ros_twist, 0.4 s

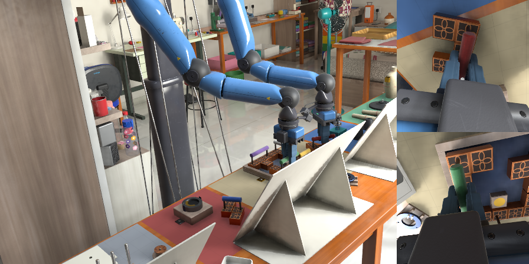R 498 55 854, 0 0 -100, -100 0 0, 15. L 468 310 835, 0 0 -100, 86 -51 0, 15. Base. Camera 1310 -998 1501, -72 59 -37, 66 75 -10

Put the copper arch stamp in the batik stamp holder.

right_twist: {linear: {x: 0.006, y: -0.005, z: -0.031}, angular: {x: 0.00, y: 0.00, z: 0.00}}
right_gripper: {position: 0.000}
left_twist: {linear: {x: 0.000, y: 0.000, z: 0.000}, angular: {x: 0.00, y: 0.00, z: 0.00}}
left_gripper: {position: 0.000}
cmd_vel: {linear: {x: 0.000, y: 0.000}, angular: {z: 0.000}}
